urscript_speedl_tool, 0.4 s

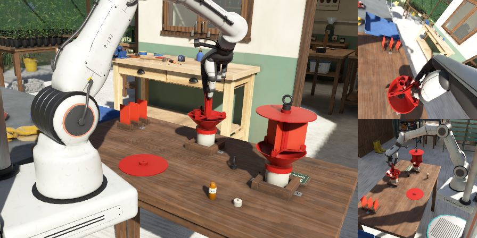R 123 298 1267, -1 100 5, -21 -5 98, 10, tips 21 44 176, 22 89 178, 9 62 106, -14 57 94, -30 55 84. Base. Camera 1392, 1 31 95, 100 -4 0

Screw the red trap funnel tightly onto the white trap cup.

speedl(in_tool([-0.001, 0.001, 0.000, 0.00, 0.00, 0.11]), a=5)
rq_move(255)
set_thumb([0.006, 0.053, -0.021])
set_index([0.009, -0.050, -0.023])
set_middle([0.002, 0.001, -0.015])
set_ring([0.000, 0.000, -0.010])
set_little([0.002, 0.003, -0.009])
set_base([0.000, 0.000, 0.000])
